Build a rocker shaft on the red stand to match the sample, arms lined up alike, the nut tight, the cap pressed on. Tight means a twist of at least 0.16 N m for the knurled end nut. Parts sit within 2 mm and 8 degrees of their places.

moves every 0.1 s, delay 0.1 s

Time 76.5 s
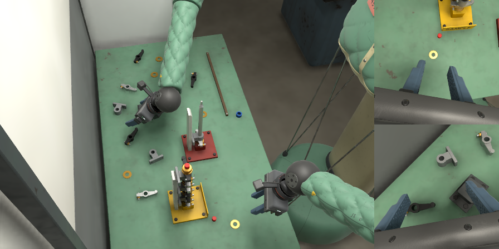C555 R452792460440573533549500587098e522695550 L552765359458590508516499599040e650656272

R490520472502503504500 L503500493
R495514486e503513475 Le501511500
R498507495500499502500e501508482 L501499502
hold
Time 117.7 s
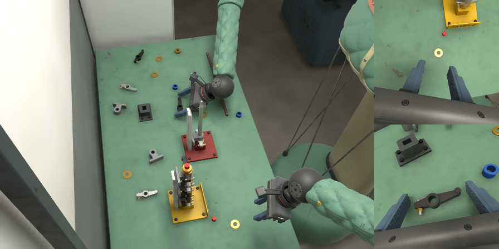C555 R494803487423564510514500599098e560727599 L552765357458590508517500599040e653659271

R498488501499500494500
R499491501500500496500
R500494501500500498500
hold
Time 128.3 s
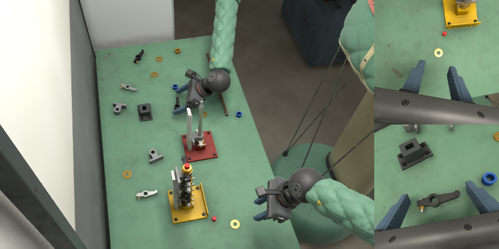C555 R492800488427568508511500599098e559723601 L552765357458590508517500599040e653658271

R500496501
hold
hold
hold
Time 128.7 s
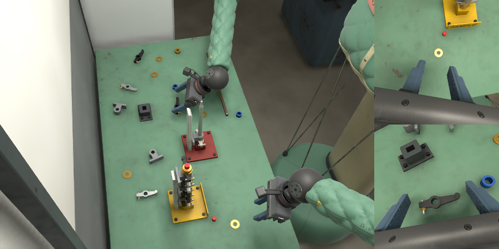C555 R492799488428569508511500599098e558722601 L552765357458590508517500599040e653658271

R500503501
R500507501500499500500
R500509501
R500508501
R501508501
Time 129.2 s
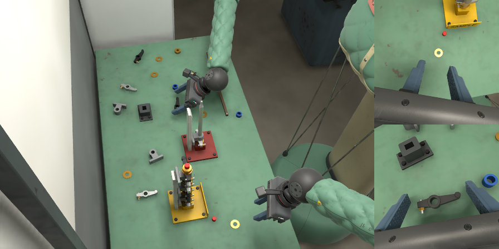C555 R491801488428569508510500599098e559723600 L552765357458590508517500599040e653658271

R501508501
R501506501
R501504500e496500496
hold
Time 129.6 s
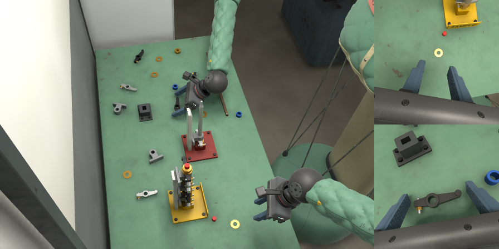C555 R491805488428569508510500599098e559724599 L552765357458590508517500599040e653659271

hold
hold
R501499501499500500460
R501499501499500500460
R501499501500500500460
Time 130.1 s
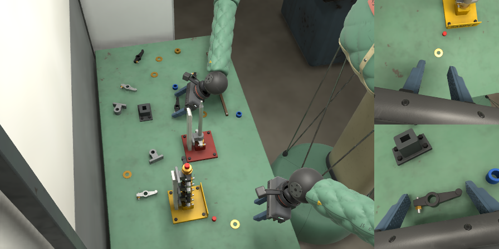C555 R492806488428570507510500599098e559724599 L552765357458590508517500599040e653659271

R500499501500500500460
R500499501500500500490
R500499501500500500490
R501499501500500500490
hold
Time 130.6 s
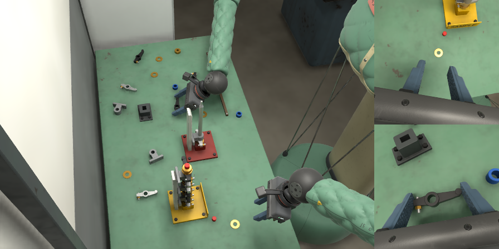C555 R491806488429570507510500599081e558724599 L552765357458590508517500599040e653659271

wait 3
R501497501
R501494501
R500491501
R500490501
R501490501
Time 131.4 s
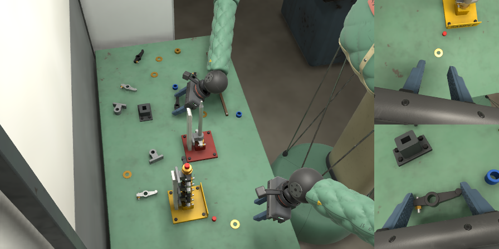C555 R491804488429570507510500599081e558723600 L552765357458590508517500599040e653659271

R501491501
R501493501
hold
hold
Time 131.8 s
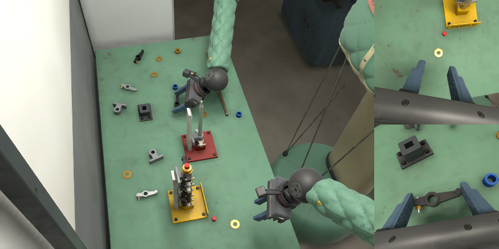C555 R492801488429570507510500599081e558722600 L552765357458590508517500599040e653659271

R500499501
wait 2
R501491501
R501482500
R500470498500498500500
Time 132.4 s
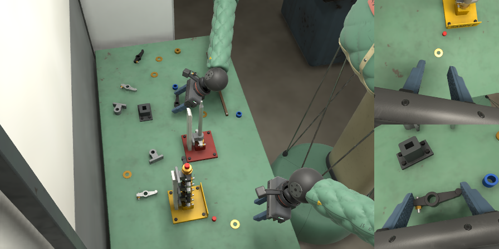C555 R491799488429570507510500599081e558721601 L552765357458590508517500599040e653659271

R499461493500497500500
R497451487500497500500
R496446481500496500500
R497443475500495500500
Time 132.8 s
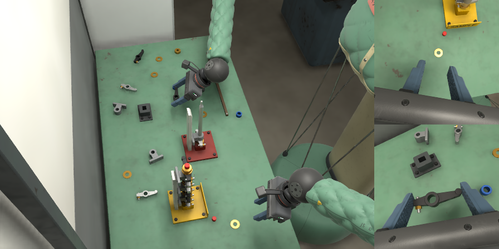C555 R491785485428570505507500600081e555716602 L552765357458590508517500599040e653659271

R499443472500494500500e479482486
R503443467500494501500e476482481
R506444465500494501500
R511447463500494500500
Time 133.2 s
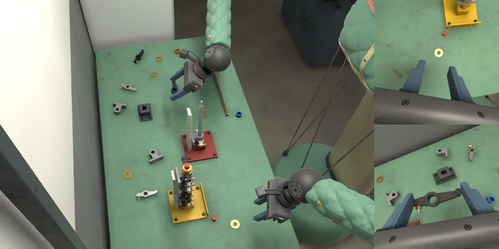C555 R490762473428569499499500600081e547709597 L552765357458590508517500599040e653659271

R515451462499493500500
R522456461499493500500
R528460461500494500500
R534469463500494500500
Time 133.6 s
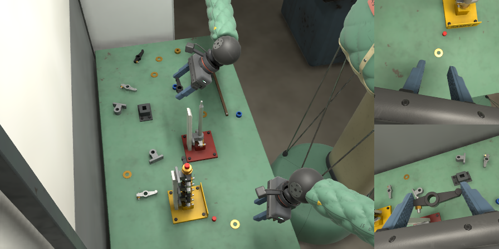C555 R497740455429570492488500599081e536704583 L552765357458590508517500599040e653659271

R535479467500495500500
R530490476500497500500
R522497486
R512502495
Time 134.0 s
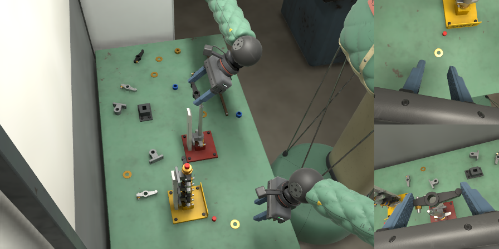C555 R510733442429570488483500598081e532705573 L552765357458590508517499599040e653659271

R505502499
hold
hold
hold
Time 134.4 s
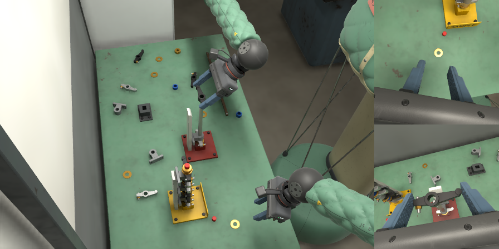C555 R512734441429570488483500598081e532706572 L552765357458590508517500599040e653659271

R501503501
R502509501
R502513502
R501514502
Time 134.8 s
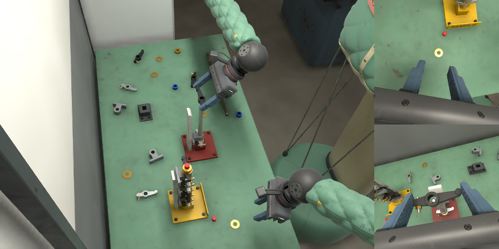C555 R512738441429570488483500598081e533708572 L552765357458590508517499599040e653659271

R501515502
R501515501
R501516501
R501518501
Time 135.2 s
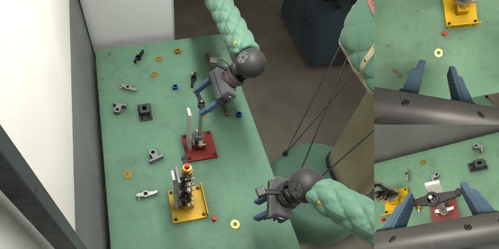C555 R512745441429570488483500598081e534711572 L552765357458590508517500599040e653659271

R501522501
R501527501
R501535501
R501542502
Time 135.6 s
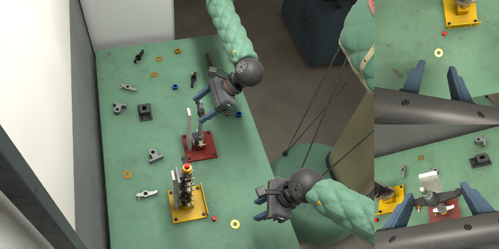C555 R512755441429570488483500598081e536714573 L552765357458590508517500599040e653659271

R502545501
R501544501
R501539501
R501531502
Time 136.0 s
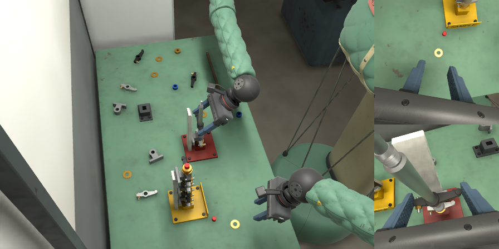C555 R512774441429570488483500598081e541722572 L552765357458590508517500599040e653659271

R501522502
R502516502
R501509501
R501505501500501500513
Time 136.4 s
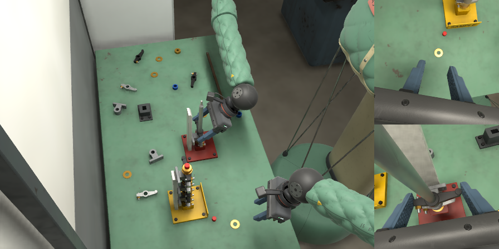C555 R512784441429569488483500598081e544727572 L552765357458590508517500599040e653659271

R501501501
hold
hold
hold
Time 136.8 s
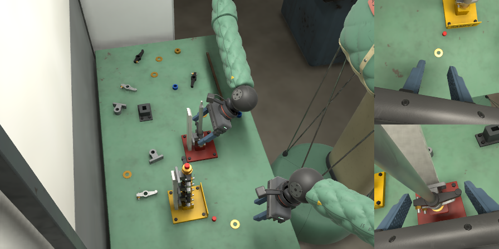C555 R512784441429570488484500599094e544727572 L552765357458590508517500599040e653659271

hold
R508492502
R514486504e497495501
R516487506500498500500
R513495510500495500500
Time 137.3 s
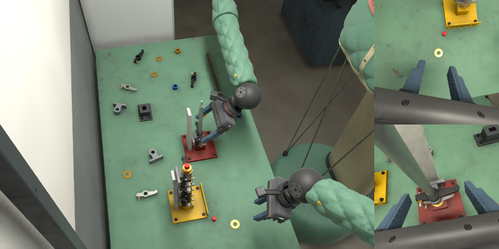C555 R516780442429570488483500598094e543726573 L552765357458590508517499599040e653658271

R512509523500486500500
R511521536500477500460
R507528546499471500460
R504528548499469500460
